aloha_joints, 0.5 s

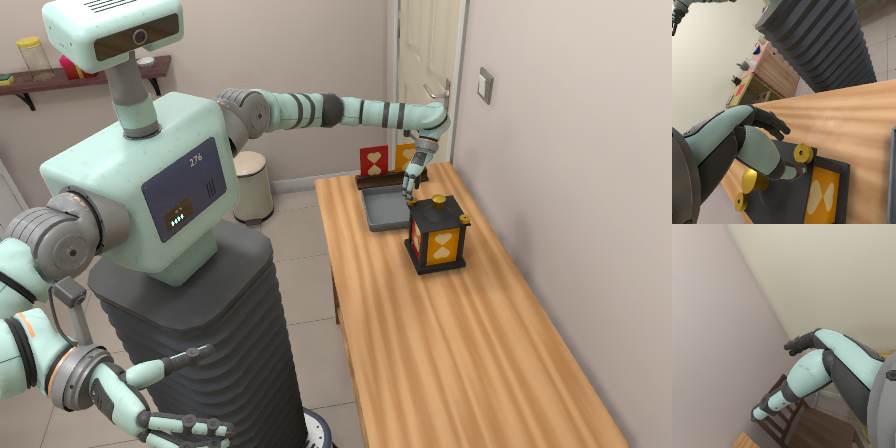R joints 3 77 25 127 -132 56 -86, 447 -340 582, 61 74 -27, 77 -63 1, 81, tips 13 -10 103, 18 89 104, 3 90 105. L joints 6 68 -2 65 146 -122 -69, 308 545 207, 1 -1 -100, 1 100 -1, 44, tips 13 -11 105, 20 -68 105, 5 -68 105. Torso joints 427. Base. Camera 709 -502 1008, -41 65 -63, 87 49 -6
[0.109, 1.187, -0.028, 1.136, 2.542, -2.122, -1.196, 0.54, 0.013, -0.011, 0.105, 0.020, -0.068, 0.105, 0.005, -0.068, 0.105, 0.048, 1.340, 0.433, 2.213, -2.297, 0.970, -1.501, 1.00, 0.013, -0.010, 0.103, 0.018, 0.089, 0.104, 0.003, 0.090, 0.105, 0.427, 0.000, 0.000, 0.000]

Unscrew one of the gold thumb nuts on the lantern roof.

[0.201, 1.175, -0.111, 1.070, 2.563, -2.256, -1.257, 0.55, 0.013, -0.011, 0.105, 0.020, -0.067, 0.106, 0.005, -0.067, 0.105, 0.049, 1.339, 0.432, 2.213, -2.296, 0.969, -1.501, 1.00, 0.013, -0.010, 0.103, 0.018, 0.089, 0.104, 0.003, 0.090, 0.105, 0.427, 0.000, 0.000, 0.000]
